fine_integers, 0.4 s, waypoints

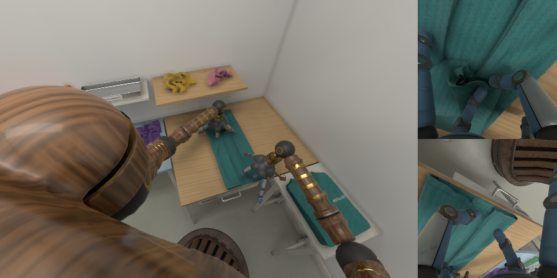R 544 65 860, -22 27 -94, -62 70 35, 44, tips 0 -32 179, 144 0 159, 0 32 179, -146 0 158. L 744 423 801, 7 5 -100, -83 -56 -8, 12, tips 0 17 175, 133 0 168, 0 -14 174, -133 0 168. Base. Head 35 52. Camera 99 45 1698, 50 35 -79, 57 -82 0
54429,6467,85975,10568,-27884,-5161,4383,0,-3170,17859,14401,-2,15937,21,3172,17876,-14573,8,15788,74394,42341,80072,-27048,14403,-544,1182,0,1738,17508,13271,0,16803,10,-1404,17353,-13340,-7,16789,0,0,0,6100,9091

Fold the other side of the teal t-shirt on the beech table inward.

54436,6463,85962,10569,-27883,-5164,4395,0,-3224,17848,14744,-2,15600,22,3187,17873,-14607,8,15766,74379,42335,79877,-27046,14404,-546,2170,0,2110,17785,12966,0,16985,9,-1977,17754,-12989,-8,16935,-6,8,4,6093,9089
